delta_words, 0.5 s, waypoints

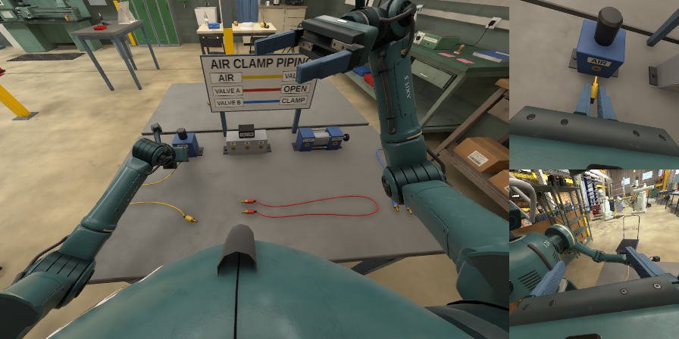R 39 76 290, -89 11 -44, -44 -3 90, 110. L -285 458 475, -3 74 68, 100 -1 6, 13. Base. Head -4 48. Camera 1373, 0 74 67, 100 0 0

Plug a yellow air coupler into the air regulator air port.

L left 2 down 2 away 10 tipnear 3 ccw 1 close 13 B500500500 E501499
